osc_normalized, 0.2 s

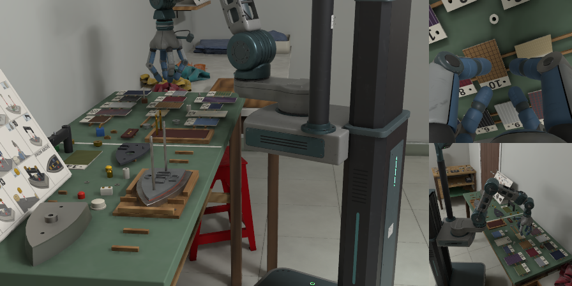R 584 -44 122, -1 -1 -100, 63 77 -1, 40, tips 0 -30 158, 29 0 158, 0 29 158, -29 0 158. Base. Camera -601 1477 493, 52 -80 -31, -84 -54 -2

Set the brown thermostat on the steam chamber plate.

[0.304, -0.103, -0.089, 0.010, 0.000, 0.349, 0.51, 0.000, 0.000, 0.000, 0.000, 0.000, 0.000, 0.000, 0.000, 0.000, 0.000, 0.000, 0.000, 0.000, 0.000, 0.000]
